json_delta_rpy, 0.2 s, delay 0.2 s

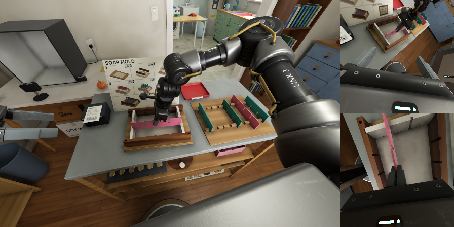R 497 -54 97, 5 32 -95, 99 -15 0, 4. L 397 227 311, 23 -75 -63, -82 -50 29, 110. Base. Camera 126 -22 560, 65 -19 -74, -28 -96 0

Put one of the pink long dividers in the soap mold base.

{"right": {"position": {"x": -0.1, "y": -0.3, "z": -5.3}, "grip": 0.00}}
